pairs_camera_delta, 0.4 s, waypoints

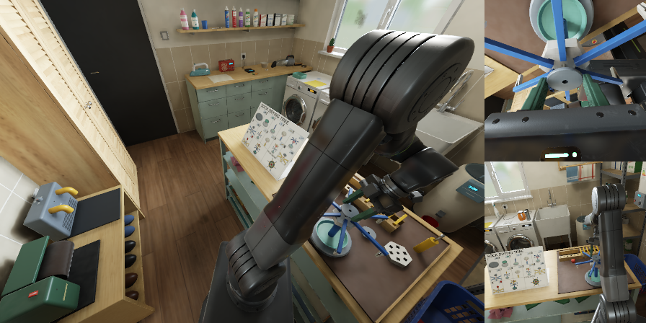R 363 160 557, -47 64 61, -3 67 -74, 55. Base. Camera 712, 0 -74 -68

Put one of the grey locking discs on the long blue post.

position x=+0 y=+12 z=+11 rotation rx=+0.4 ry=-0.3 rz=-0.3 grip=-10 | base forward=+0 left=+0 turn_left=+0.0
